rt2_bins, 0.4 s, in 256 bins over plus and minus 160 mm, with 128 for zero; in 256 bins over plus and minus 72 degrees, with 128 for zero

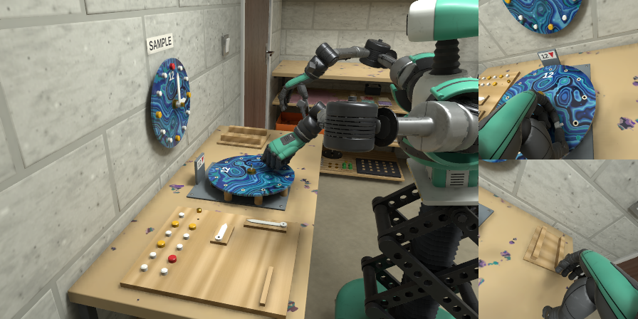R 470 -214 155, -1 0 -100, 96 -27 -1, 60, tips 15 9 124, 21 84 126, 4 85 125, -12 85 121, -28 87 109. L 487 51 42, 15 -26 -95, -86 -50 0, 2, tips 18 -34 105, 19 -58 107, 7 -43 71, -10 -40 64, -21 -39 57. Base. Camera 349 1050 528, 23 -88 -42, -97 -25 0

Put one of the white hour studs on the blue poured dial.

0 128 128 128 128 128 128 96 128 128 128 128 128 128 128 128 128 128 128 128 128 128 128 127 129 137 148 139 129 255 128 127 128 128 130 128 128 128 124 128 128 124 128 127 125 128 128 128
